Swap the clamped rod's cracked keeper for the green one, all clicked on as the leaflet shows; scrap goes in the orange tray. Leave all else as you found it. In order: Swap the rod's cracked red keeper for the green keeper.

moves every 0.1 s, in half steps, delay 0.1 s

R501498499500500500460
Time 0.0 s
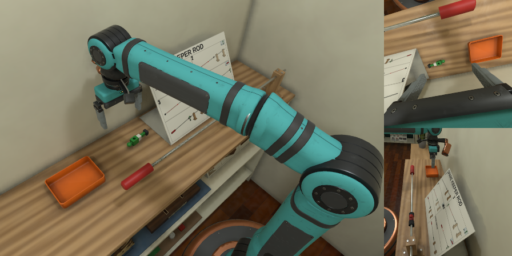C548 R461643393500600500430500429110

R506498494500492500460
R513500487500478500460
R522504479500462500465
R531506472500446500500
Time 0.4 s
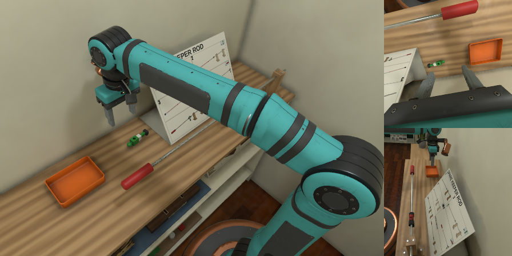C548 R462644392500600500434500425055

R535508467500438500500
R538508464500432500500
R538508462500432500500
R538510463500430500500
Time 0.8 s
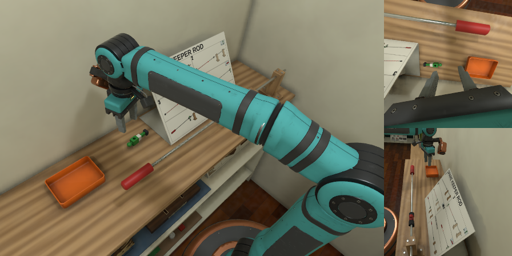C548 R466645387500600500459500409048

R539510464500432500500
R537510465498432500500
R538508463498432500500
R537508463500432500500
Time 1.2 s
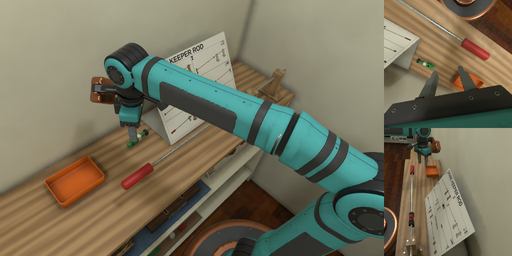C548 R473647381500600500502500400048

R539508463500430500500
R539508464500430500500
R537508465500432500500
R535510465499434502500
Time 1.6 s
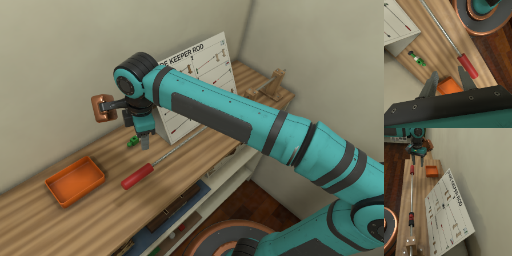C548 R479649375500600500541500409048

R532508469499442502500
R528506475498452499500
R519502482498468499500
hold
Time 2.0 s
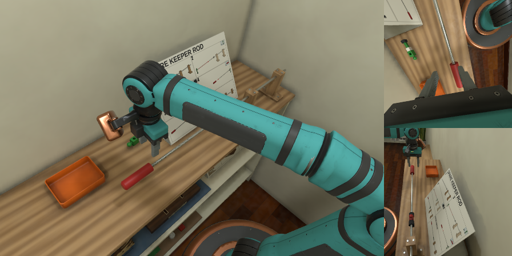C548 R484650370500600500568500426048

R504500496500494500500
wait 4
R503496497
hold
hold
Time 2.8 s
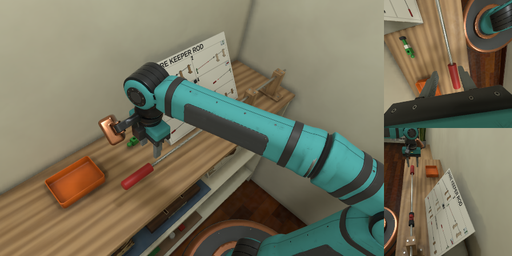C548 R484651370500600500571500430048

hold
hold
E510501
E534502
E568503
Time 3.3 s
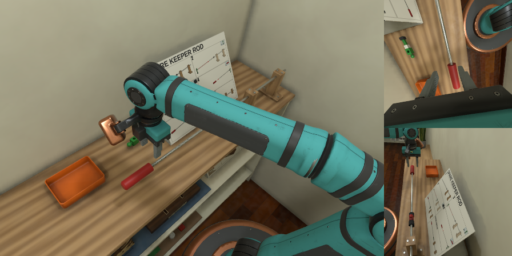C548 R485650369500600500571500430048

E601505
E621506
E624506
E607505
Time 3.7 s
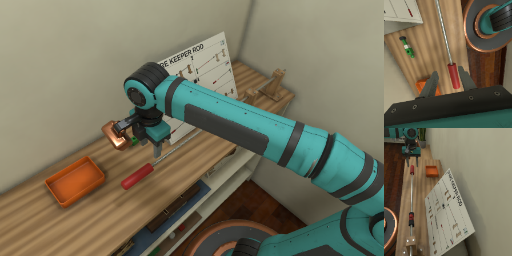C548 R485650369500600500571500430048

E575504
hold
hold
hold
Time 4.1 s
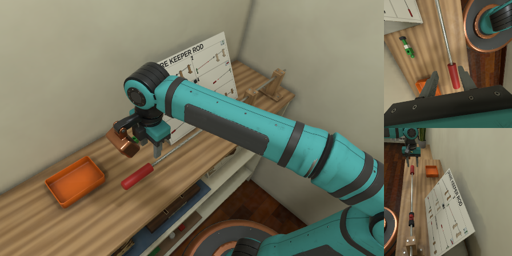C548 R485650369500600500571500430048

hold
hold
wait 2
B500505500
B499518500
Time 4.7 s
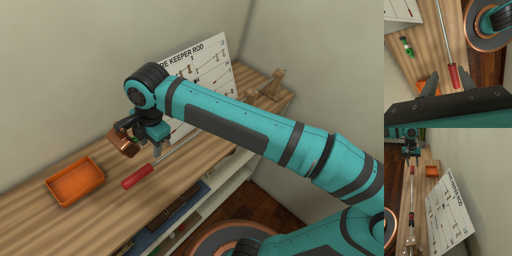C548 R485650369500600500571500430048

B499533500
R499498493 B498542500
B499540500
B499527500
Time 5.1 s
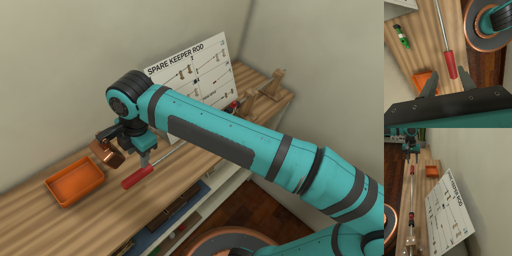C548 R475650359500600500571500430048

hold
hold
hold
hold
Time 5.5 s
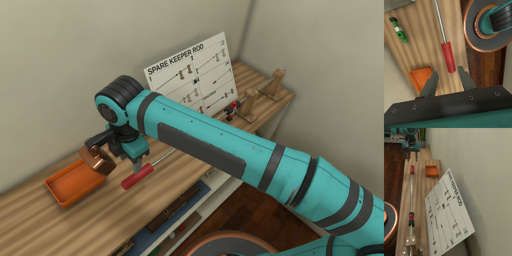C548 R473650356500600500571500429048

hold
hold
hold
R510524501
R517550503
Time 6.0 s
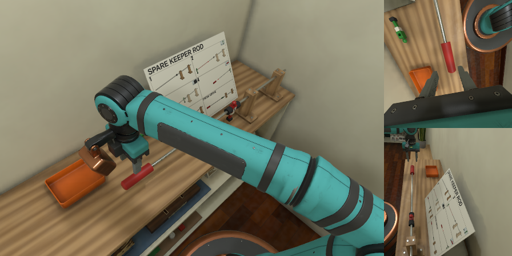C548 R472650356500600500571500430048

R521574504
R520584503
R514580503
R507568501
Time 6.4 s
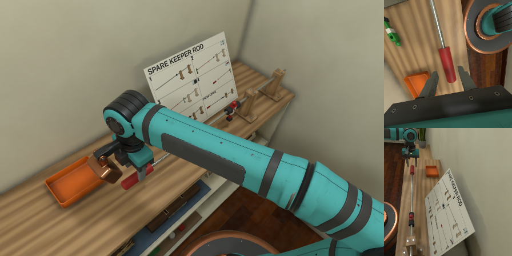C548 R475662357500600500571500429048

R506542500
hold
R501506499
R501500499
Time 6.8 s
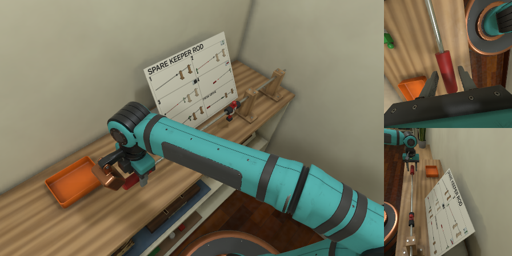C548 R476669357500600500571500429048

hold
R501498499500500500460
R501498499500500500460
R501498499500500500460
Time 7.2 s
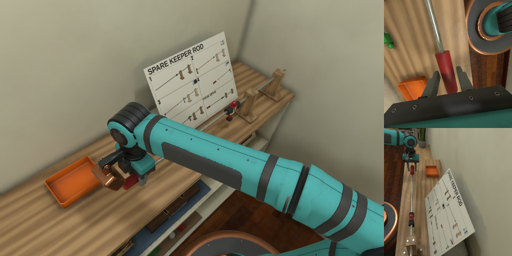C548 R476670357500600500571500430040

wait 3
R494498491
R486498483
R468498465
R454498450
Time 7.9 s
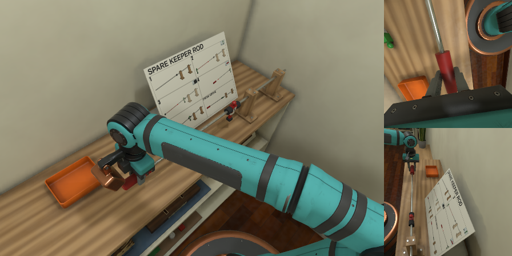C548 R475670356500600500571500429029

R441498438
R435498432
R434504430
R435516432
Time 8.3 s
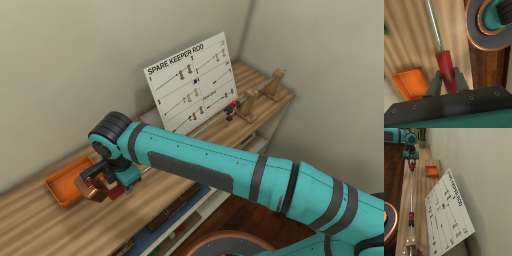C548 R466670347501600501571500430029

R437542433
R439566436
R448582445
R458584455
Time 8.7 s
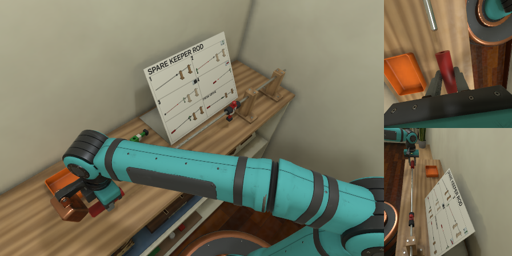C548 R456675337501600501571500429029

R472580469
R483572480
R493558490
R499542496
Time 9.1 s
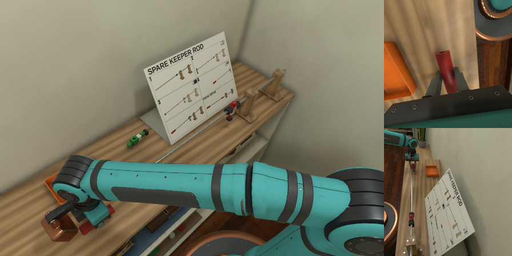C548 R450689331501600500571500429029

R501524499
R503510500500500500510
R503502500500500500509
hold
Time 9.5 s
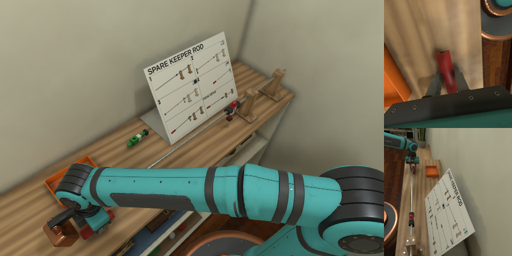C548 R449694330500600500571500429030

hold
hold
hold
hold
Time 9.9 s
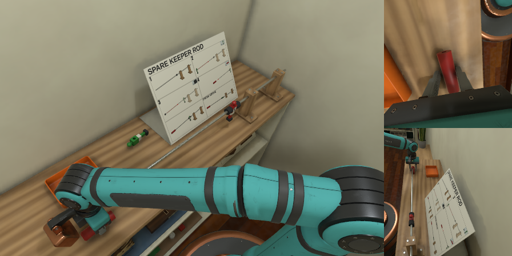C548 R449695330500600500571500429038

R503470500
R504438501500500500506
R517406514
R532388530
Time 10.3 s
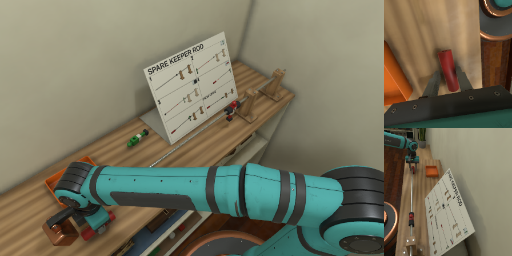C548 R449691330500600500571500430039

R549384547
R561386558
R570398568
R579410577
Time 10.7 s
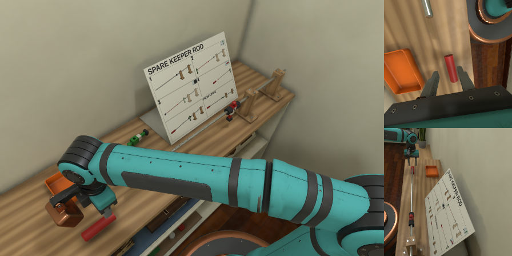C548 R456673337500600500571500430044

R587428585
R594446592
R599464597
R601478599
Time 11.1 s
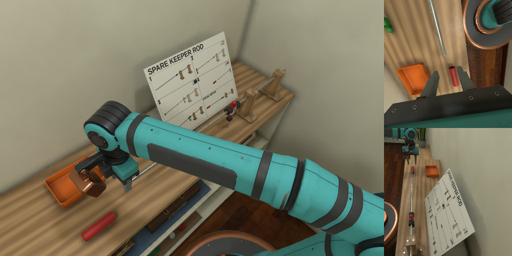C548 R469661350500600499571500430044

R603488601
R604494602
R604496602
R604496602
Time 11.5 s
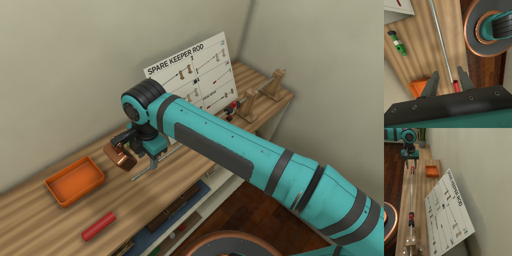C548 R485658366500600499571500430044

R604496602503500500500
R604498602
R604498602
R604498602
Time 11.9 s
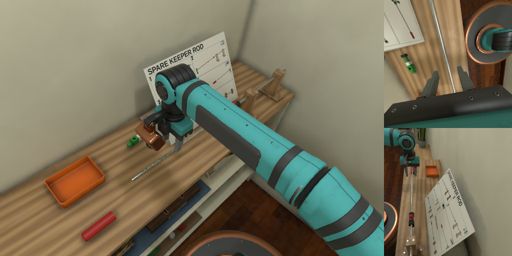C548 R501657383499600499571500430044

R604496602
R604496602
R604498602
R604498602
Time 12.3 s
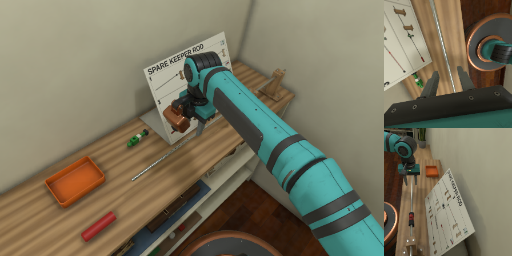C548 R516657397499600500571501430044

R604498602
R606498601
R604498602
R601498597
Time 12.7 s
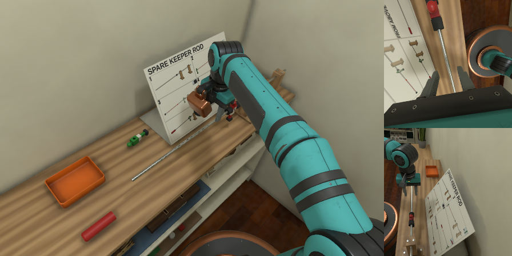C548 R534656416499600500571501430044

R586498584
R568498565
R542498540
hold
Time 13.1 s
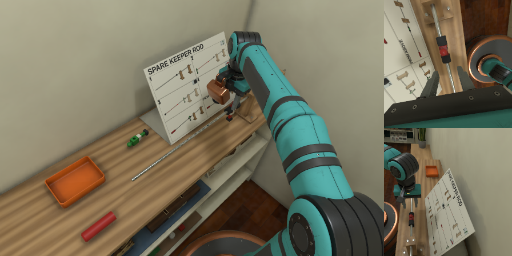C548 R548656430499600500571501430044

hold
hold
hold
hold
hold
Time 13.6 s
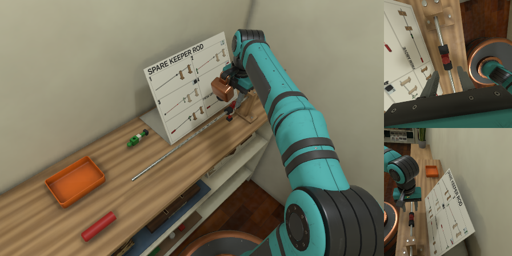C548 R551656433500600500571500430044

R497498497
hold
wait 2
R500516497
R500534497
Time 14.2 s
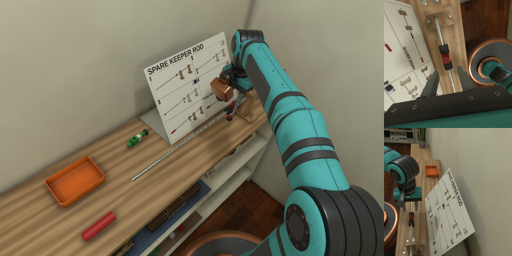C548 R551656433500600500571500430044

R500552497
R500558497
R500554497
R500546497
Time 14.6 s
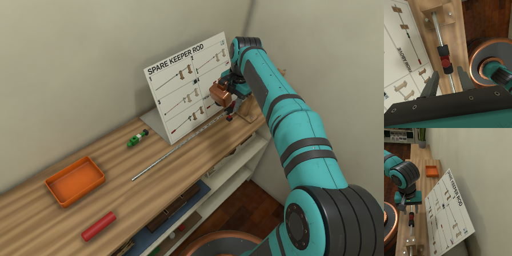C548 R551663433500600500571500430044

R500528497
hold
hold
hold
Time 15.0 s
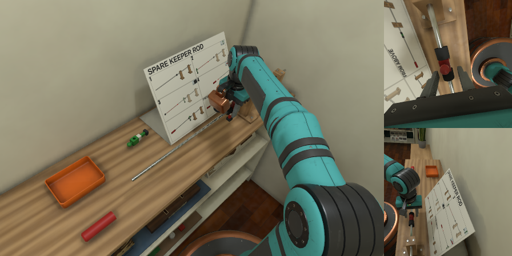C548 R551669432500600500571500430044

R500498497500500500460
R500498497500500500460
R500498497500500500460
R500498497500500500475
